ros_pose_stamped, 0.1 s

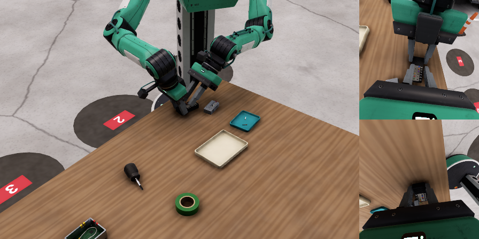R 723 -323 840, -12 31 -94, -93 -36 0, 34. L 704 -287 853, 25 -66 -70, -93 -36 0, 26. Camera 1799 -617 1651, -76 21 -61, 27 96 -2
right_pose: {position: {x: 0.7233, y: -0.3235, z: 0.8396}, orientation: {x: -0.813, y: 0.557, z: 0.142, w: 0.097}}
right_gripper: {position: 0.0340}
left_pose: {position: {x: 0.7043, y: -0.2870, z: 0.8530}, orientation: {x: 0.761, y: -0.521, z: 0.317, w: 0.220}}
left_gripper: {position: 0.0258}

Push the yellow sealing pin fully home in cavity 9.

right_pose: {position: {x: 0.7225, y: -0.3238, z: 0.8272}, orientation: {x: -0.812, y: 0.558, z: 0.140, w: 0.093}}
right_gripper: {position: 0.0241}
left_pose: {position: {x: 0.7053, y: -0.2871, z: 0.8518}, orientation: {x: 0.761, y: -0.522, z: 0.316, w: 0.220}}
